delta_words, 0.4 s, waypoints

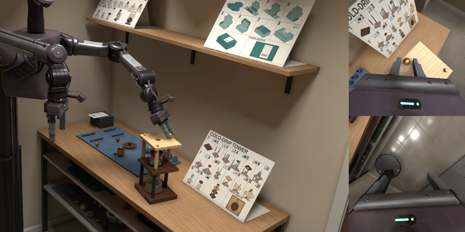R -371 582 1356, 0 100 0, -3 0 -100, 110. L 48 696 1719, 54 82 -19, -34 0 -94, 32. Base. Camera 997, 3 33 94, 100 -10 0

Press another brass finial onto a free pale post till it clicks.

R right 0 L up 8 near 1 tipaway 0 open 3 B500500500
